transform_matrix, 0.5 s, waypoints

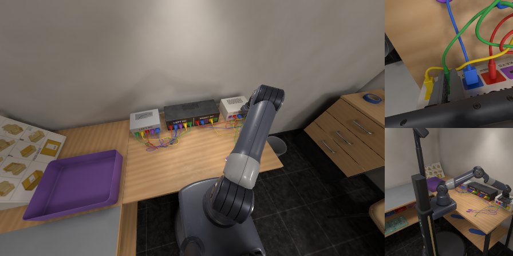R 580 -383 50, 15 0 -99, -2 100 0, 7. Base. Head -12 53. Camera 13 137 770, 59 -12 -80, -20 -98 0
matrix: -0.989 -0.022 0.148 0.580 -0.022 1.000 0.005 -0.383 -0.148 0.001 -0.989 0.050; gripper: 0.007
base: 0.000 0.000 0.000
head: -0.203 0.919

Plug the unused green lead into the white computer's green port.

matrix: -0.987 -0.022 0.159 0.593 -0.022 1.000 0.002 -0.383 -0.159 -0.002 -0.987 0.051; gripper: 0.000
